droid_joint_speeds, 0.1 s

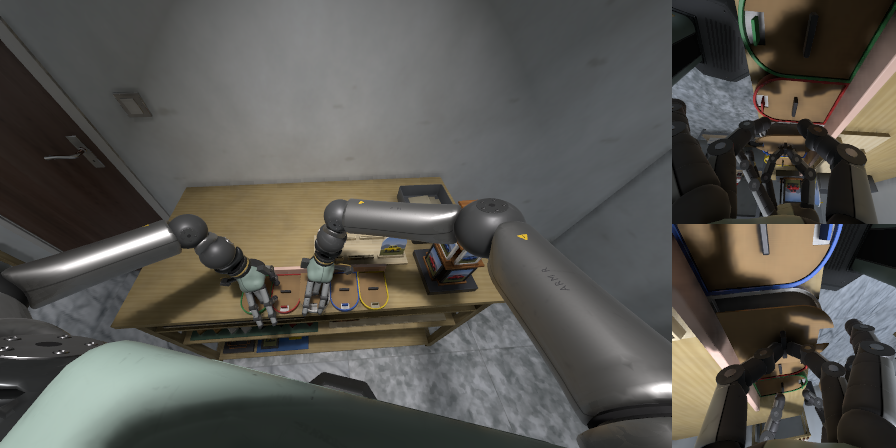R joints 77 -3 -106 77 -60 4 -24, 414 149 64, -19 24 -95, -96 -26 13, 0, tips 0 -9 144, 23 75 146, 0 8 146, -23 84 143. L joints 20 71 -43 121 -63 -12 -43, 376 260 79, 8 -37 -92, 97 23 -1, 30, tips 0 25 145, 23 -102 129, 0 -23 147, -23 -102 129. Torso joints 821. Base. Head 11 50. Camera 130 18 743, 63 12 -77, 19 -98 0

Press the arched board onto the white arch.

[-0.01, 0.03, -0.01, 0.02, 0.01, -0.01, -0.02, 1.00, 0.000, 0.000, 0.000, 0.000, 0.019, -0.014, 0.000, 0.000, 0.000, 0.000, 0.001, -0.009, 0.00, 0.00, 0.00, 0.00, 0.00, 0.00, 0.01, 0.76, 0.000, 0.000, 0.000, 0.000, 0.000, 0.000, 0.000, 0.000, 0.000, 0.000, 0.000, 0.000, 0.000, 0.000, 0.000, 0.00, 0.00, 0.00]
